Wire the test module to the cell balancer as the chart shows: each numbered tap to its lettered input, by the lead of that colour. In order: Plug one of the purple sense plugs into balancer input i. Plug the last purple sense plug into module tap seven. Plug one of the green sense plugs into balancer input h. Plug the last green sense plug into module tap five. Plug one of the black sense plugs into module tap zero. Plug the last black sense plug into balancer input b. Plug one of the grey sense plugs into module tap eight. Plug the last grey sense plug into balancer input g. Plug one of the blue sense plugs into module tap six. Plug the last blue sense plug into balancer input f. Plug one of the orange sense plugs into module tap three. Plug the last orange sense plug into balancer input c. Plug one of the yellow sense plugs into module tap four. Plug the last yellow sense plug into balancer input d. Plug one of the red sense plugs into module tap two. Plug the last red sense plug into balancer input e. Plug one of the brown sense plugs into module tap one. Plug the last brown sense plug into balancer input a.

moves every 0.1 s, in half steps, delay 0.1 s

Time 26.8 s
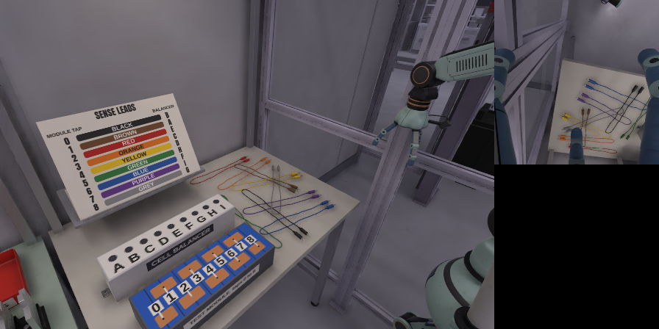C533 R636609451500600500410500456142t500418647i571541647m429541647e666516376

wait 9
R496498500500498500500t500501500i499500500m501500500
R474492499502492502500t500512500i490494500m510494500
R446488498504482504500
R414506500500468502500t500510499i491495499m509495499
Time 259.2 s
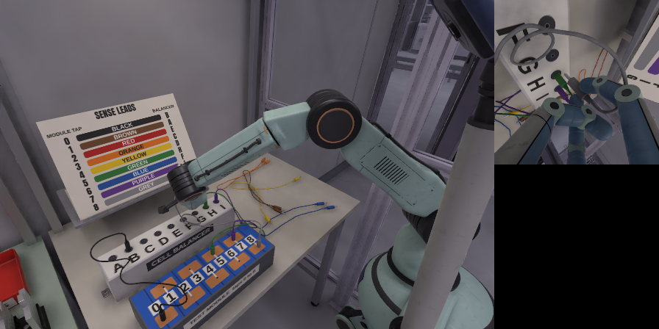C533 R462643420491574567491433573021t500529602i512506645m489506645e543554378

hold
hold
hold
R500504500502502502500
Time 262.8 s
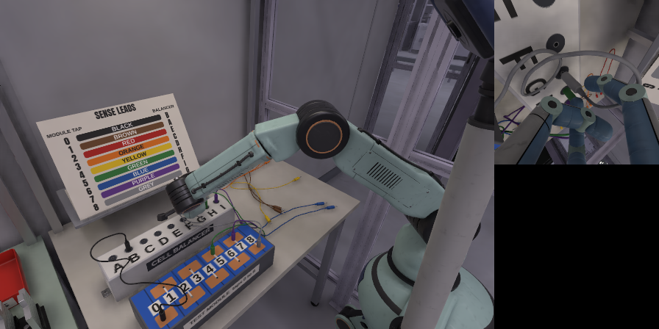C533 R461650421492573568497432573029t500529602i517509647m483510646e540558378

Ri489494497m510494497
Ri485492492m515491492
Ri485492492m514491492
Ri486492490m514492490
Ri485494490m515494490
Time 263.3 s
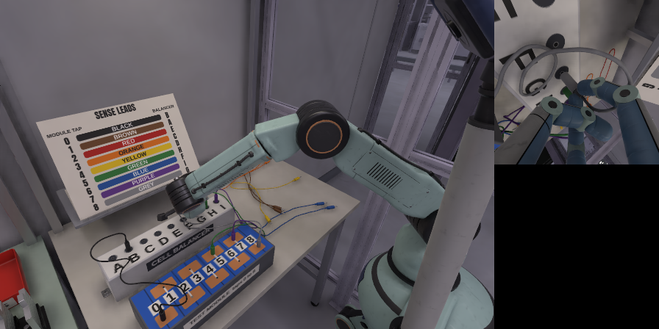C533 R461650421492573568497432573017t500529602i509504643m490504643e540558378

hold
Rt500499498i485497491m515496491
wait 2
R500506500
R500514500
R500520500
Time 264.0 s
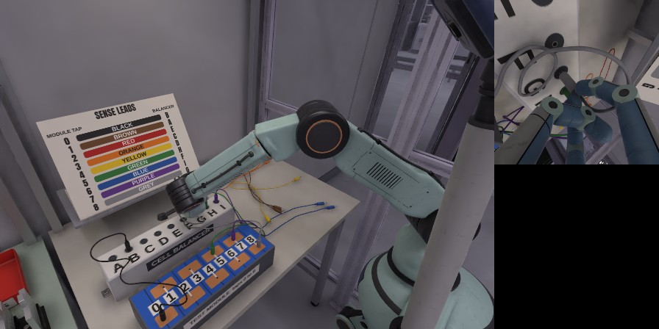C533 R461650421492573568497432573015t500528600i508502642m491502642e540559379

R500526500
R500526502t500501502
Rm514493491
R500504500i485494491
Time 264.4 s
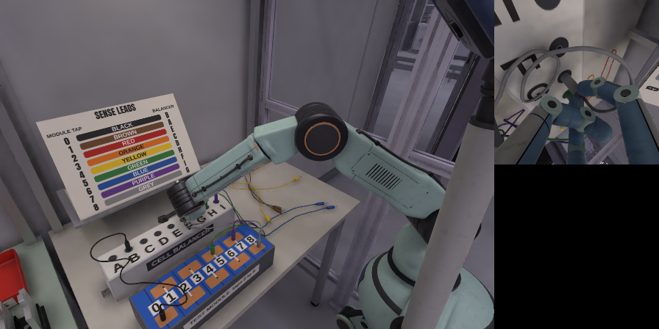C533 R461652421491573568497432573016t500528601i509504642m491505642e539560379

R500496502t500499498
R500496502
Ri485496491m515496491
R500498498
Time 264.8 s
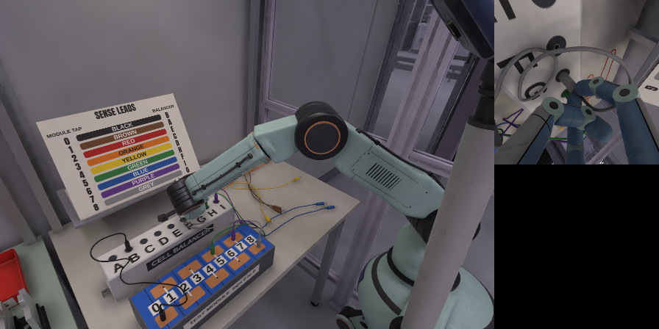C533 R461652422492573568497432573015t500528600i509502642m491502642e539559379

hold
Rt500500501i503503500m497503500
Rt500501501i507504499m493504499
Rt500501502m493504499
Rt500501502i507504499m493504499
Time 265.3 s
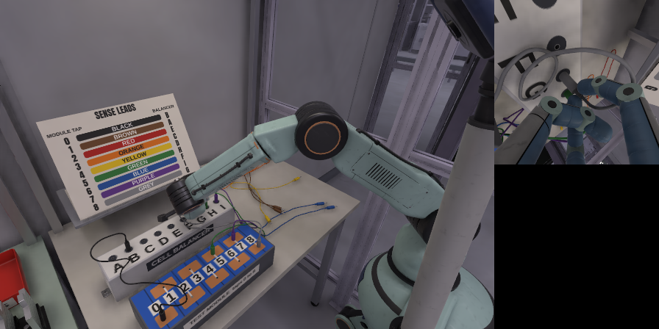C533 R461652421492573568497432573020t500528601i512504641m488505641e539559379

Rt500500501i507505503m494505503
Rt500499498i502503504m499503504
Ri498501503m502501503
Ri498501502m502500502
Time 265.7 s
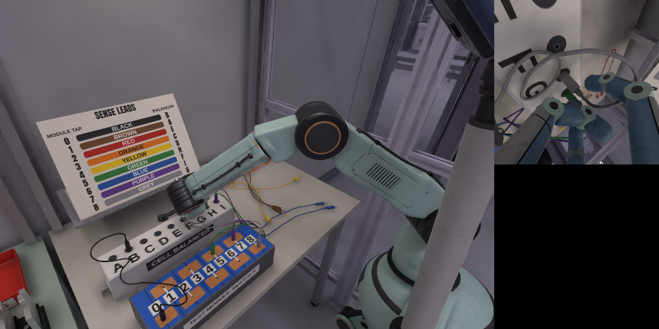C533 R461651421492573568497432573030t500528601i518509644m482509644e539559379

Ri499501502m501500502
hold
hold
R510470494500496500500t500501502
R526442491500492496500
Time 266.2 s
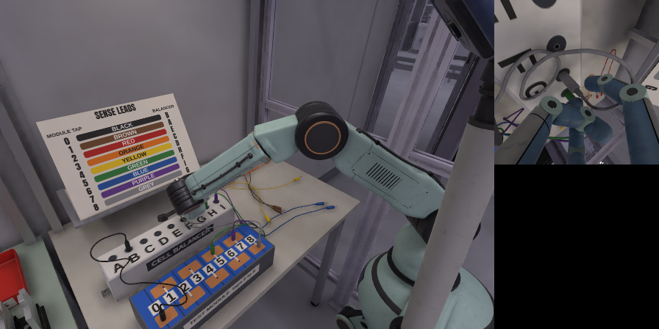C533 R461651421492573568496432573028t500527600i517509646m483509646e539559379

R558432499501484482500t500501502
R589440514500476464500
R605458529500472452500
R608482537498472446500
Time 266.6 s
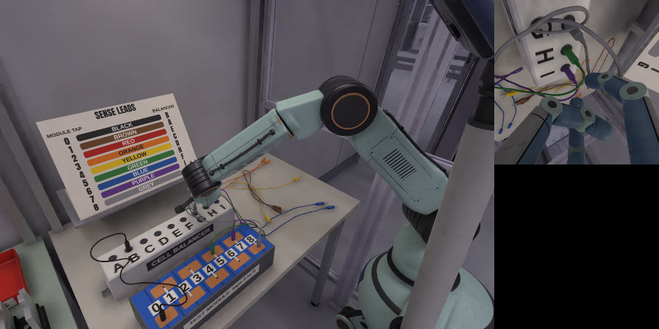C533 R476638422495574567473434571030t500529602i519509647m483509646e550546379

R604502540496470444500i499500500
R596512540492472444500
R590516538490474444500
R586518538488474444500
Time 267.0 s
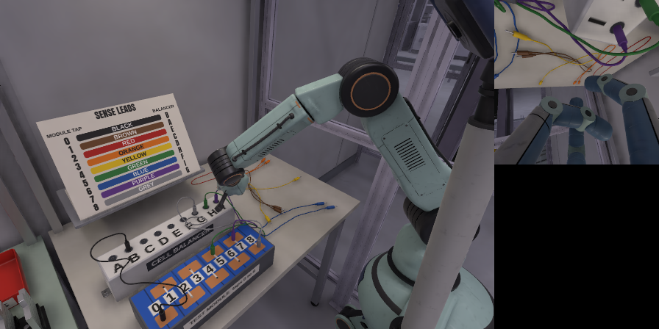C533 R499638431511576564435457563029t500529602i517510647m483509646e559538384

R584522538486474447500
R582524538482474449500
R582526540478474447500
R580526539476476449500
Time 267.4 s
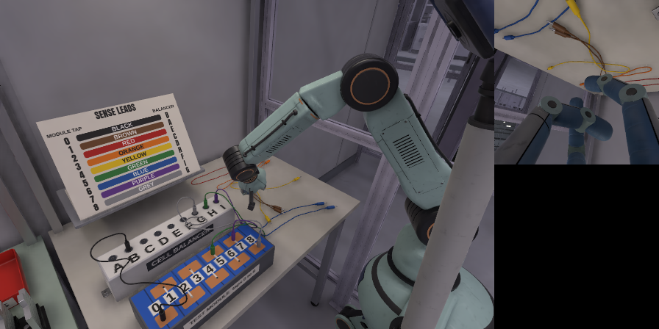C533 R518643439529576558413495550029t500529602i517509647m483509646e562537389

R580530539472478451500
R582532540470478451500
R584536542466480453500
R586540544462482456500
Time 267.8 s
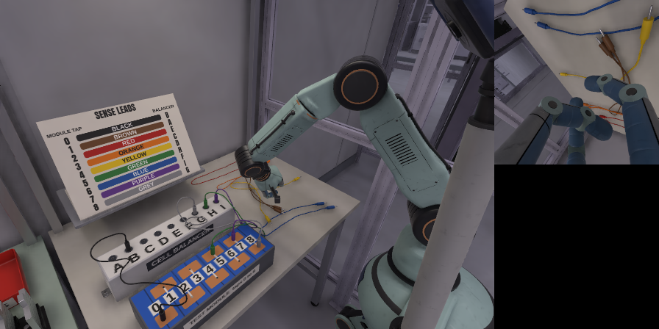C533 R536649447547574548412537531029t500529602i517509647m483509646e562539396

R588546546458486458500
R592552548456488460500
R594558548454490466500
R592564546455494470500
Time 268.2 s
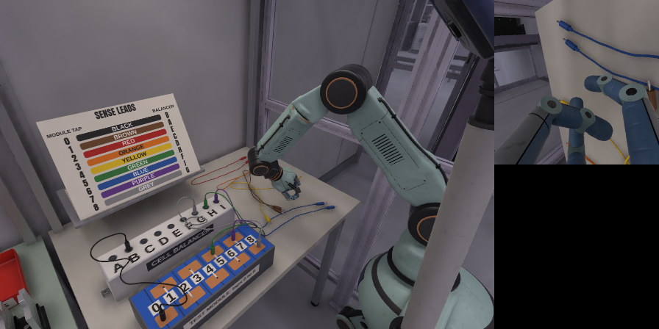C533 R557660457565569530426568504029t500529602i517509647m483509646e561546408

R572562535467500477500
R547554522479502485500
R522530509
hold
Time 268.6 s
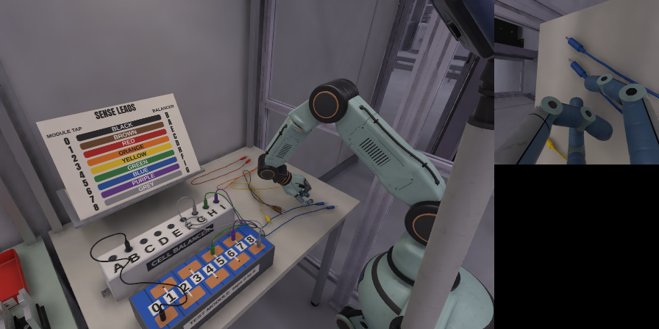C533 R571672463575564515437577488029t500529602i517509647m483509646e559558422

R500500500500500500500
hold
hold
R510502502
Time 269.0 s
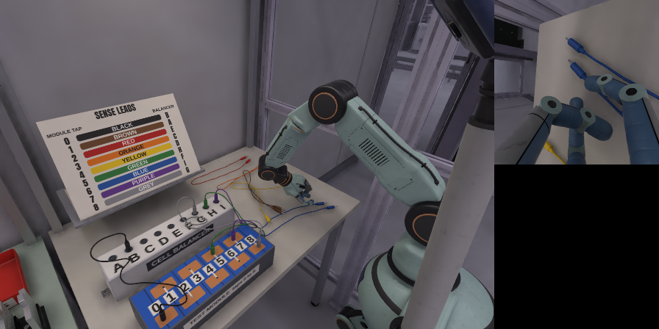C533 R571672463575564514437577488029t500529602i517509647m483509646e559559423

R520506503
R530512507
R534518509
R530526509
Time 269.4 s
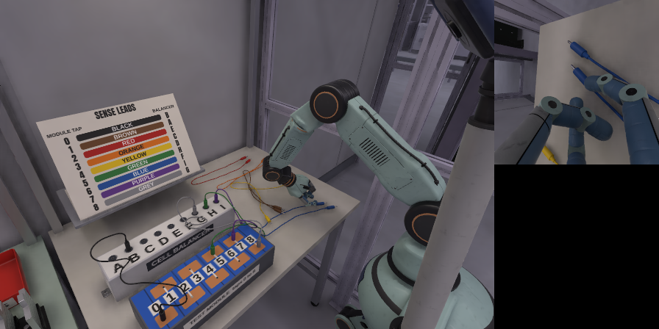C533 R576674464575564515437577488029t500529602i517509647m483509646e560559424

R526530505
R518528503
R510522502500498502500
R502512502
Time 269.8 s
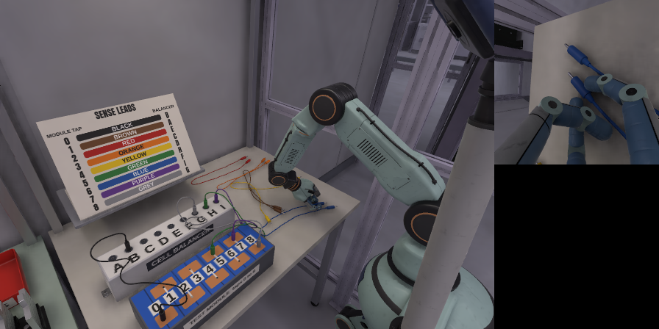C533 R581680465575564515437577488029t500529602i517509647m483509646e561562428

R500504500m500501501
Ri500504501m500503502
Ri500507502m500505503
Ri491500500m509499500
Ri485495493m516494492
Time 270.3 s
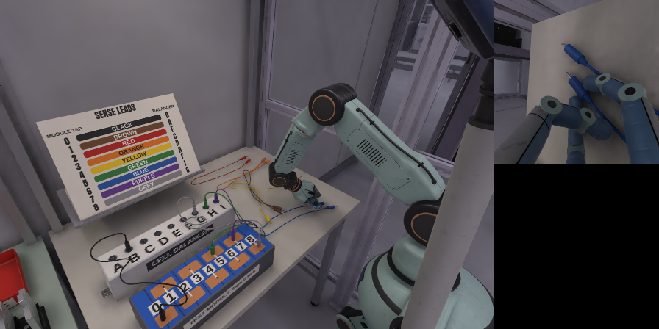C533 R581681465575565515437576487027t500529602i516508646m484507647e561563428

hold
Ri490498494m511497493
Ri491501496m510501495
R500500500m510501496
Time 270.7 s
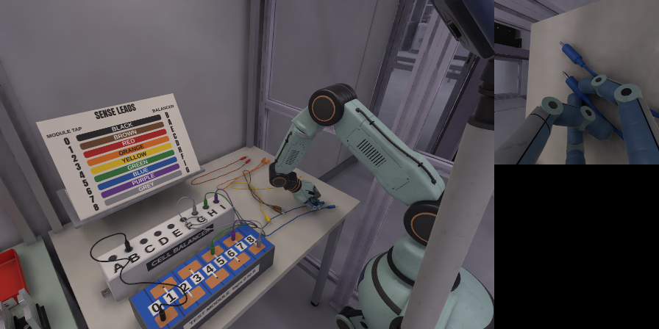C533 R581681465575565515437576487020t500529602i512504645m489504644e561563428

Rt500499498
hold
hold
hold
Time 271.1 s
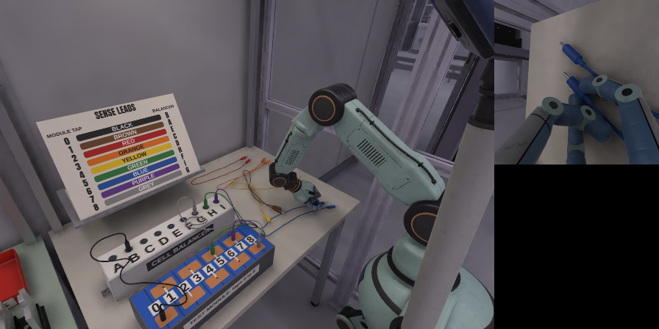C533 R581681465575565515437576487020t500528601i513505645m489505645e561563428

R498468500504500502500
R494432498508500508500
R484402493517504513500
R472388491527508519500
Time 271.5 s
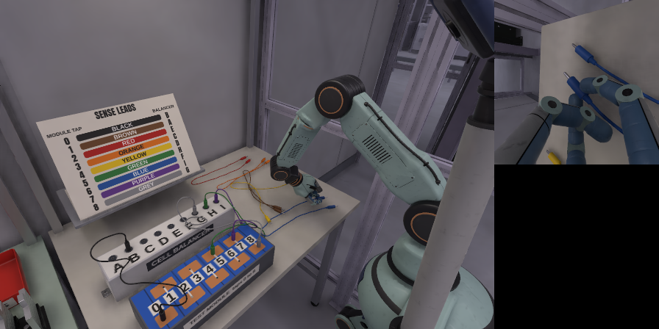C533 R580672465572567518433574491020t500528600i513506645m489505645e564556425

R457384488537516522500
R449392480543522526500
R441402477543526530500
R437412473541528532500
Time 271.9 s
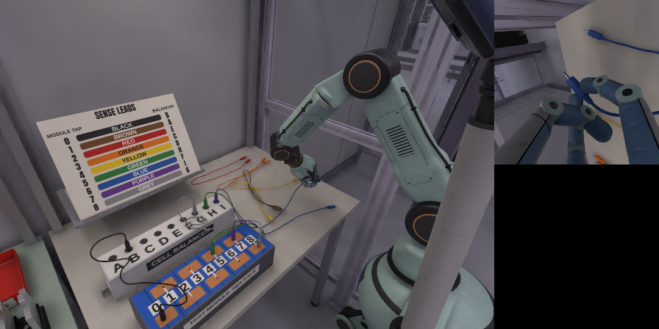C533 R570647462562572531422559520020t500527601i513506645m489505645e573537410

R431420469542528534500
R428428465540528536500
R424436459536530538500
R424442453532532539500
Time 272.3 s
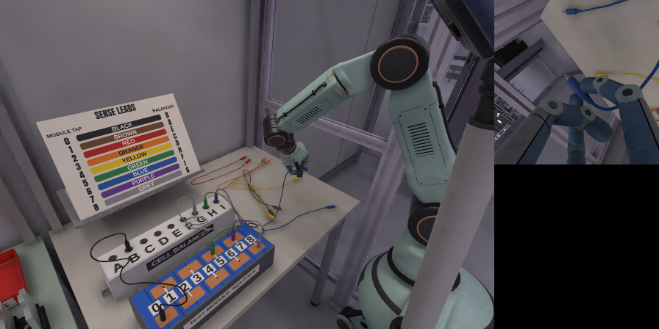C533 R554630455549576542418525551020t500528600i513506645m489505645e581528397

R422448449530534541500
R420454445528534543500
R419462439526534541500
R419466433524538541500
